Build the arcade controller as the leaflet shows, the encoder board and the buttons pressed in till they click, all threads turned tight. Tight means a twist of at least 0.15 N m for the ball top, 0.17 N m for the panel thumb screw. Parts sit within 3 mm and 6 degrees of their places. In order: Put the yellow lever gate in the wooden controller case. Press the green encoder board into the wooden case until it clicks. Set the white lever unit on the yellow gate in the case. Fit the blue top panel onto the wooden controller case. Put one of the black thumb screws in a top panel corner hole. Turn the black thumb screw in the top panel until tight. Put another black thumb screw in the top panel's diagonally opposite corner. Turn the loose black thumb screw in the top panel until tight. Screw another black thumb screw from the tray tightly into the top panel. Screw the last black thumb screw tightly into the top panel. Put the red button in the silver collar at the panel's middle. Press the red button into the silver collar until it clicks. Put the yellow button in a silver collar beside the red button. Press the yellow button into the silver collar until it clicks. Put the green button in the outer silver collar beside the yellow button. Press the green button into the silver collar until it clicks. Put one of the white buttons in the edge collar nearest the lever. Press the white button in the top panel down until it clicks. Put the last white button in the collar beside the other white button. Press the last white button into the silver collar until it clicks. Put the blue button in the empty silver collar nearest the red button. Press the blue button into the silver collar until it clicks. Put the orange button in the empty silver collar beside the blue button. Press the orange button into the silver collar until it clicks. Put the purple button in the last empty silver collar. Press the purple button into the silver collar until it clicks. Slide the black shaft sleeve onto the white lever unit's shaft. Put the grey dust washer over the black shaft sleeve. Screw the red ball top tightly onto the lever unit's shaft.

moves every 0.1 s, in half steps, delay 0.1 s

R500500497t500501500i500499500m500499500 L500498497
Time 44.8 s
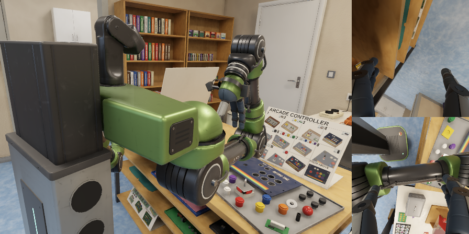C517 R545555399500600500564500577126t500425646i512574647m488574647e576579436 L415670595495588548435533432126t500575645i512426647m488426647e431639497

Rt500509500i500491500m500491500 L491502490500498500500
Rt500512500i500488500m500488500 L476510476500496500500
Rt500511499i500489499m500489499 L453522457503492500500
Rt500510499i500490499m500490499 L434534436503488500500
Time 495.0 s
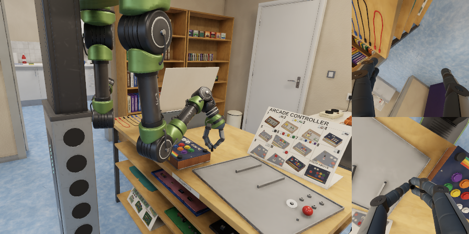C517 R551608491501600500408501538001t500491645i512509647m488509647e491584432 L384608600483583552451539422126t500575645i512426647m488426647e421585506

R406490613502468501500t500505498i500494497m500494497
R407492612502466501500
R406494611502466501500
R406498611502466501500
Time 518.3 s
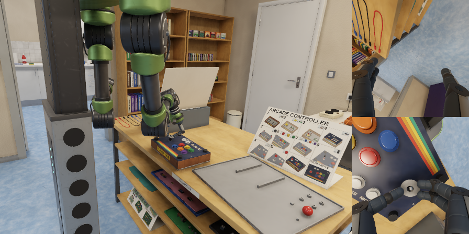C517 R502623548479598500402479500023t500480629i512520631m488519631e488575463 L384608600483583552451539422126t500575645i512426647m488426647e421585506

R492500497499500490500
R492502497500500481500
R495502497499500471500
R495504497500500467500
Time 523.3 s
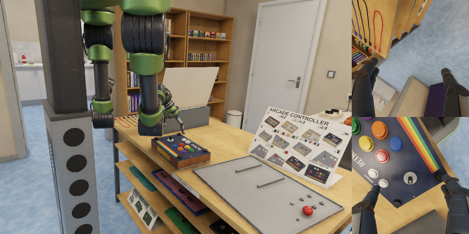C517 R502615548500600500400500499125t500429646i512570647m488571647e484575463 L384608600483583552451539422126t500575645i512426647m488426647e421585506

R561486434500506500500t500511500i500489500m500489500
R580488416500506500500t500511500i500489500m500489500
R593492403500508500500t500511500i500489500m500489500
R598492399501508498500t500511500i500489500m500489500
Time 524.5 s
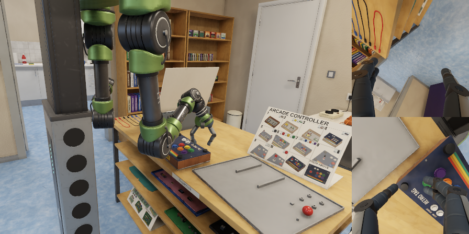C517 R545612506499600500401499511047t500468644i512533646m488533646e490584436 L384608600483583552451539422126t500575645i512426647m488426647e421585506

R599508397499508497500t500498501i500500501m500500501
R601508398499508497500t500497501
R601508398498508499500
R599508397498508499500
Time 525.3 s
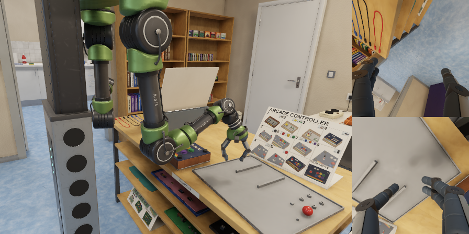C517 R577615473499600500402499520048t500467646i512532647m488532647e493585428 L384608600483583552451539422126t500575645i512426647m488426647e421585506

R601510398499508497500
R601510398499508497500
R598514399498508499500
R598514399498508499500
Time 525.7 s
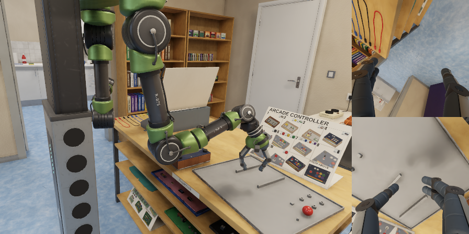C517 R594617457499600500403499524048t500467646i512532647m488532647e499584428 L384608600483583552451539422126t500575645i512426647m488426647e421585506

R598518399498508499500
R598518399499508497500
R598520399499508497500
R597522400499508497500
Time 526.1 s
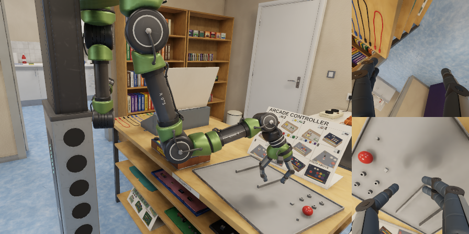C517 R610620441499600500404499528048t500467646i512532647m488532647e509582427 L384608600483583552451539422126t500575645i512426647m488426647e421585506

R597522400499508497500
R593522405501508498500
R580518418
R562514435498506499500
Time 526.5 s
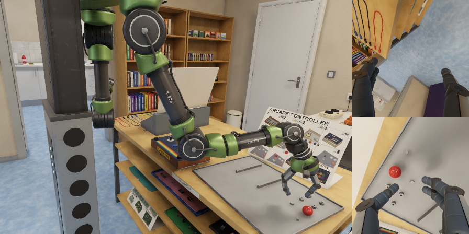C517 R625624426499600501405499533048t500467646i512532647m488532647e522577424 L384608600483583552451539422126t500575645i512426647m488426647e421585506

R536508462
R516502479498502499500
hold
R498498499
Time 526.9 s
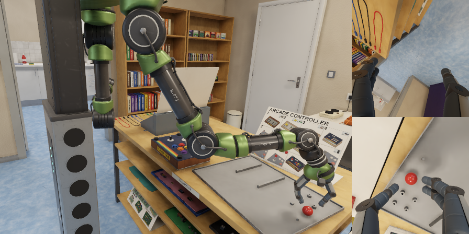C517 R632626419499600500406499534048t500467646i512532647m488532647e529573422 L384608600483583552451539422126t500575645i512426647m488426647e421585506

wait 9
R497498501
hold
hold
R497514501
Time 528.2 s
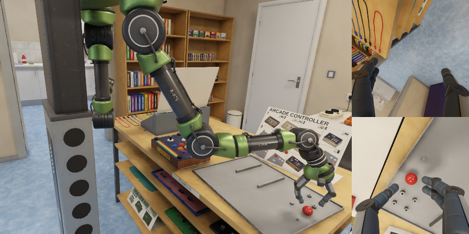C517 R632626419500600500406500534048t500467646i512532647m488532647e529574422 L384608600483583552451539422126t500575645i512426647m488426647e421585506

R497528501
R496540500
R496544500
R497542501
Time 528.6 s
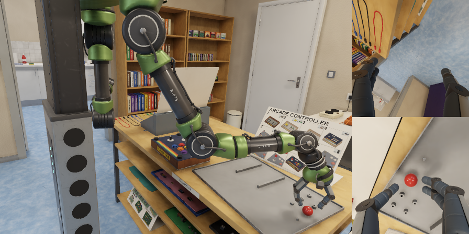C517 R632630419500600500406500534048t500467646i512532647m488532647e529574422 L384608600483583552451539422126t500575645i512426647m488426647e421585506

R497536501
R498522499
R498510499
hold
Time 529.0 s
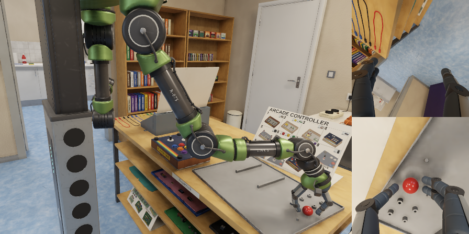C517 R631636419499600500406499534048t500467646i512532647m488532647e529574422 L384608600483583552451539422126t500575645i512426647m488426647e421585506

Rt500504500i500496500m500495500
Rt500512500i500488500m500488500
Rt500512500i500488500m500488500
Rt500502500i500498500m500498500
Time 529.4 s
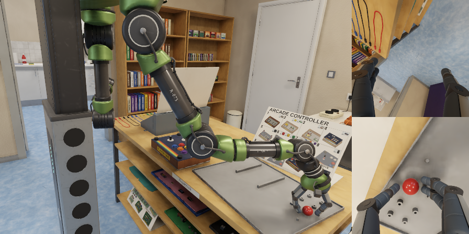C517 R631636419500600500406500534039t500471646i512528647m488528647e529574422 L384608600483583552451539422126t500575645i512426647m488426647e421585506

Rt500506498i500495498m500495498
Rt500511496i500492497m500492497
Rt500514495i500489497m500489497
Rt500512496
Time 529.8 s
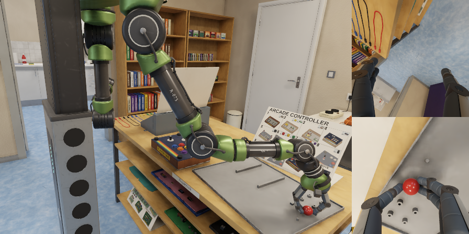C517 R631636419500600500406500534026t500478645i512522646m488522646e529574422 L384608600483583552451539422126t500575645i512426647m488426647e421585506

hold
hold
R498478499
R495456504
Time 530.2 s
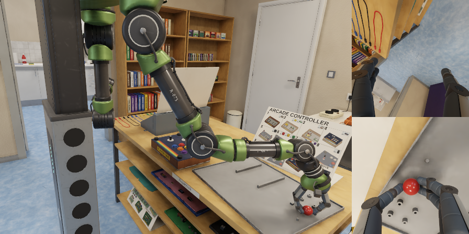C517 R631636419500600500406500534025t500479644i512521646m488521646e529574422 L384608600483583552451539422126t500575645i512426647m488426647e421585506

R478436519500494500500
R457430541500488500500
R432438566500478500500
R414452583500474500500
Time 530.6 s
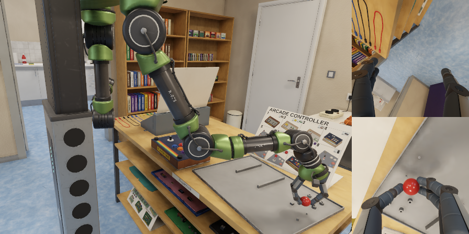C517 R628627423500600500405500531025t500479644i512521646m488521646e526575423 L384608600483583553451539422126t500575645i512426647m488426647e421585506

R402462594500470500500
R397466598502468501500
R396468600502468501500
R397470598502468501500
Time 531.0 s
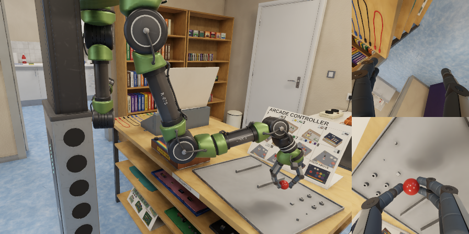C517 R613621438501600500401501515025t500479644i512521646m488521646e513580426 L384608600483583552451539422126t500575645i512426647m488426647e421585506

R399474599502468501500
R398476601501468503500
R398478601501468503500
R396480600499468502500
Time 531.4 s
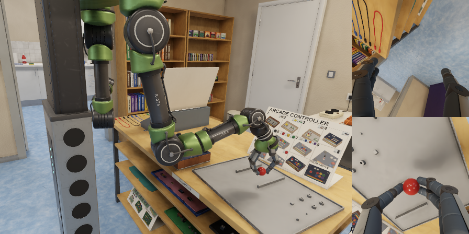C517 R597616454500600500400500497025t500479644i512521646m488521646e501584426 L384608600483583552451539422126t500575645i512426647m488426647e421585506

R396482600500468500500
R396484600502468501500
R396484600502468501500
R398484601502468501500
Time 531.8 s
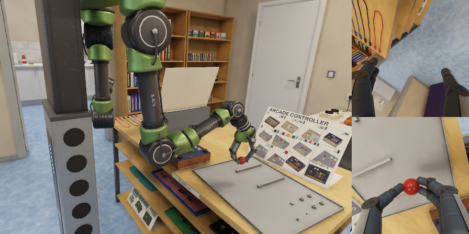C517 R580613470501600499402500479025t500479644i512521646m488521646e493585426 L384608600483583552451539422126t500575645i512426647m488426647e421585506

R395484601502468501500
R397484603502468501500
R397484603502468501500
R396486600501468503500
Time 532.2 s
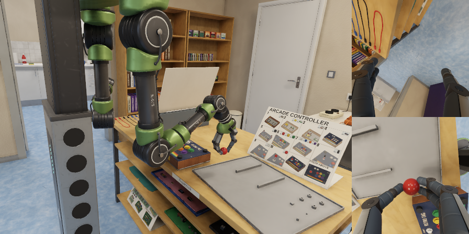C517 R563611487501600499407501462025t500479644i512521646m488521646e488585425 L384608600483583552451539422126t500575645i512426647m488426647e421585506

R396484600501468503500
R398484601502468501500
R397486603502468501500
R397488603502468501500
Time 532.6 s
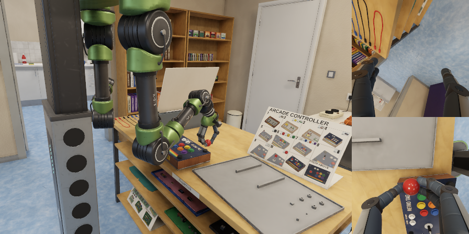C517 R547609503501600499416500446025t500479644i512521646m488521646e488585427 L384608600483583552451539422126t500575645i512426647m488426647e421585506

R395488601502468501500
R395490601501468503500
R395494601501468503500
R396496600502468501500
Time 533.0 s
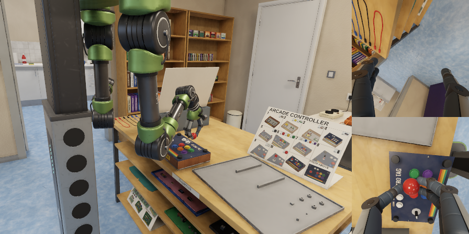C517 R530607520501600499427500432025t500479644i512521646m488521646e488584433 L384608600483583552451539422126t500575645i512426647m488426647e421585506

R396498600502468501500
R396498600502468501500
R397500598502468501500
R402500594502470501500
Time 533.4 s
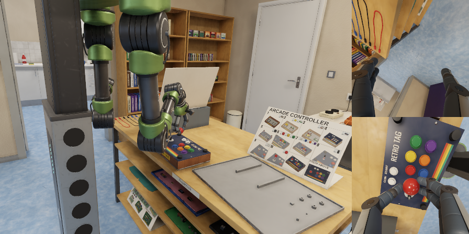C517 R513607537501600499440500420025t500479644i512521646m488521646e488583443 L384608600483583552451539422126t500575645i512426647m488426647e421585506

R417500578502474501500
R436500559502482501500
R462500533502488501500
R480498516
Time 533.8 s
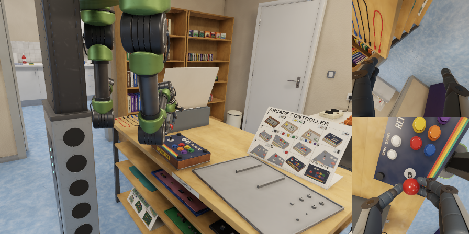C517 R501607549501600499452500413025t500479644i512521646m488521646e486580452 L384608600483583552451539422126t500575645i512426647m488426647e421585506

hold
Rt500510497i500490497m500490497
hold
hold
hold
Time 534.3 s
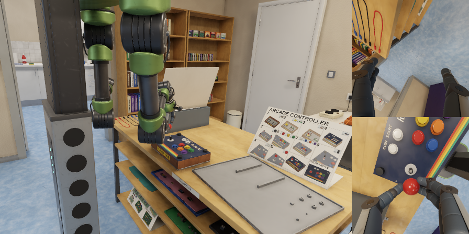C517 R499607551500600500453500412025t500479645i512521646m488521646e485579454 L384608600483583552451539422126t500575645i512426647m488426647e421585506

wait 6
R500498496
R502498494
hold
hold
hold
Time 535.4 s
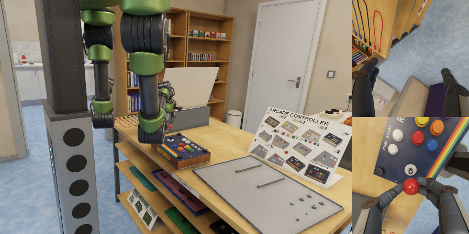C517 R499607550500600500453500412025t500479645i512521646m488521646e486580453 L384608600483583552451539422126t500575645i512426647m488426647e421585506

hold
R510516492
R519532486
R521544485
R516542489
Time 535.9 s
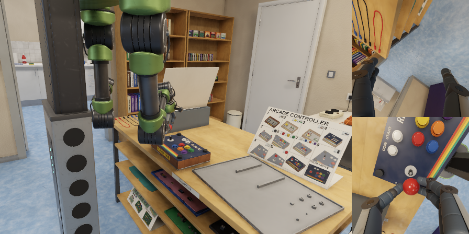C517 R500609550500600500453500412025t500479645i512521646m488521646e486580452 L384608600483583552451539422126t500575645i512426647m488426647e421585506

R507532493
R503520495
R499512497
R499508497500508500500
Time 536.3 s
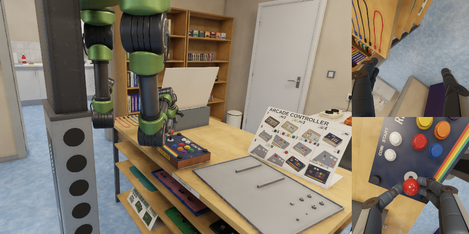C517 R503615549500600500453500412025t500479645i512521646m488521646e486581450 L384608600483583552451539422126t500575645i512426647m488426647e421585506

R500506496500546500500
R500504496500588500500
R500500496500624500500
R500500496500640500500
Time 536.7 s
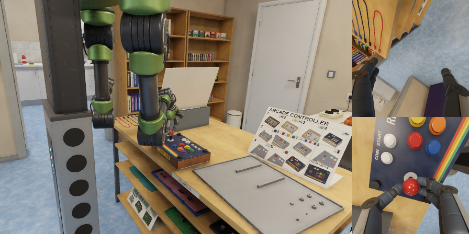C517 R503616548500600500437499422025t500478645i512521646m488521646e486580451 L384608600483583552451539422126t500575645i512426647m488426647e421585506

R502500497499646497500
R502500497499638497500
R502498497499600497500
R500498496499558497500
